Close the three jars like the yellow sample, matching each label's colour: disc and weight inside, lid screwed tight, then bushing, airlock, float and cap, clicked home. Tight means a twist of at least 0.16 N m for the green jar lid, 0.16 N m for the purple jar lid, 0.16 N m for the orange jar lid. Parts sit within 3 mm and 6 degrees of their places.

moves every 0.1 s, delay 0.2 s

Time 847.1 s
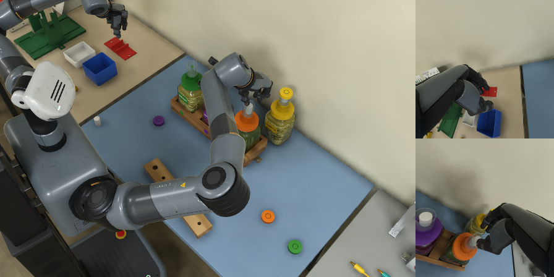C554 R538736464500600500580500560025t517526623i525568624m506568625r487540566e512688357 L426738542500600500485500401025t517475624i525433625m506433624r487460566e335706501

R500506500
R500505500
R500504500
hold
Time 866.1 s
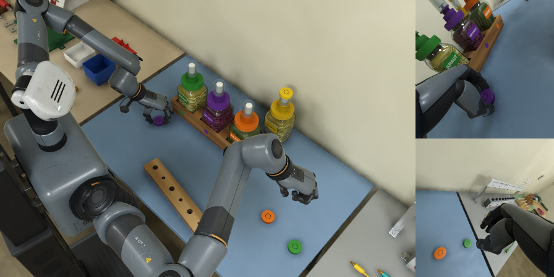C554 R560738383500600500599500485026t517526624i525568624m506568625r487540566e490700308 L459797489500600500401500489037t517482624i526430625m506427625r487460566e368698517

L500499500t501488498i500504499m500505498
L500498500i500504499r500500497
L500496500t501489498i500505499m500506498r500500497
L500491500r500500497
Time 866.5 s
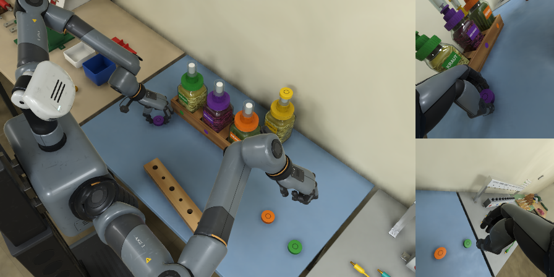C554 R560738383500600500599500485026t517526624i525568624m506568625r487540566e490700308 L459797490500600500401500489035t517480624i526429625m506428624r487460564e368698517

L500485500500498500500m500507499r500500497
L501478499500496500500
L502474499500496500500r500499497
L501483500
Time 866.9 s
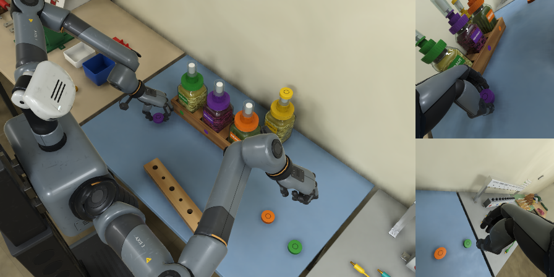C554 R560738383500600500599500485026t517526624i525568624m506568625r487540566e490700308 L459792490500600500401500487035t517480623i526429625m506428625r487460560e366697516

L500494500500499500500
Lt500489498r500499499
hold
L500499500
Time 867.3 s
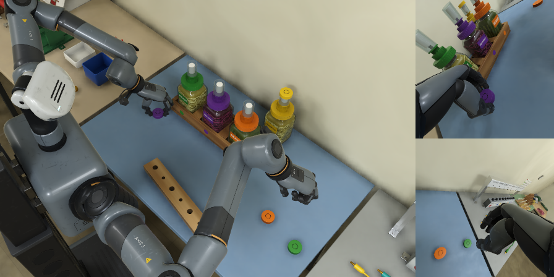C554 R560738383500600500599500485026t517526624i525568624m506568625r487540566e490700308 L459786489500600500401500483035t517480623i526429625m506428625r487459557e362696514

L502491499500497500500
L505482499500494500500
L509471499500493500500
L513461499500493500500e502488496
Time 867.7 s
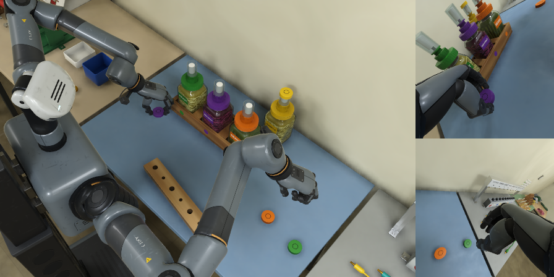C554 R560738383500600500599500485026t517526624i525568624m506568625r487540566e490700308 L460783489500600500402500480035t516480623i526430625m506428625r487458557e362696514

L516455498500494500500e506485495
L518454497500494500500
L520454497500493500500
L522454497500493500500
